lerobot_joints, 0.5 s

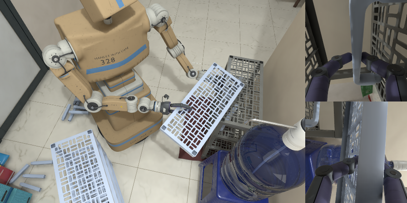R joints 35 -8 -64 69 14 -2 20, 498 183 662, 67 74 1, 0 -1 100, 0, tips 0 4 139, 0 17 150. L joints 11 24 -4 50 38 9 43, 450 654 497, 74 66 -11, -8 -7 -99, 9, tips 0 13 146, 0 -13 147. Torso joints 232. Camera 872 -267 1588, -47 29 -83, 54 84 -1
{"right_j1.pos": 35.3, "right_j2.pos": -7.8, "right_j3.pos": -63.7, "right_j4.pos": 69.1, "right_j5.pos": 13.5, "right_j6.pos": -2.0, "right_j7.pos": 19.7, "right_grip.pos": 0, "right_thumb_x.pos": 0.0, "right_thumb_y.pos": 4.4, "right_thumb_z.pos": 138.9, "right_index_x.pos": 0.0, "right_index_y.pos": 17.0, "right_index_z.pos": 149.5, "left_j1.pos": 11.1, "left_j2.pos": 23.6, "left_j3.pos": -4.1, "left_j4.pos": 49.9, "left_j5.pos": 38.1, "left_j6.pos": 9.1, "left_j7.pos": 42.9, "left_grip.pos": 7, "left_thumb_x.pos": 0.0, "left_thumb_y.pos": 13.2, "left_thumb_z.pos": 145.5, "left_index_x.pos": 0.0, "left_index_y.pos": -12.6, "left_index_z.pos": 146.5, "t1.pos": 232.3}

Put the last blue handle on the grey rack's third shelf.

{"right_j1.pos": 35.4, "right_j2.pos": -7.7, "right_j3.pos": -63.7, "right_j4.pos": 69.4, "right_j5.pos": 13.2, "right_j6.pos": -2.6, "right_j7.pos": 19.6, "right_grip.pos": 0, "right_thumb_x.pos": 0.0, "right_thumb_y.pos": 16.4, "right_thumb_z.pos": 133.0, "right_index_x.pos": 0.0, "right_index_y.pos": -35.7, "right_index_z.pos": 103.7, "left_j1.pos": 11.1, "left_j2.pos": 23.6, "left_j3.pos": -4.1, "left_j4.pos": 49.9, "left_j5.pos": 38.0, "left_j6.pos": 9.0, "left_j7.pos": 42.9, "left_grip.pos": 26, "left_thumb_x.pos": 0.0, "left_thumb_y.pos": 25.1, "left_thumb_z.pos": 145.8, "left_index_x.pos": 0.0, "left_index_y.pos": -24.6, "left_index_z.pos": 147.0, "t1.pos": 232.3}
